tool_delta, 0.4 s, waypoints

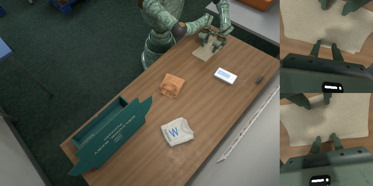R 413 1106 1028, 13 98 -12, -70 0 -71, 38. L 484 1106 961, -5 100 4, 70 1 71, 37. Base. Camera 1128, -8 87 48, 100 9 0

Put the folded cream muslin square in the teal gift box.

R501500507 L500499507500500500500 B500500500
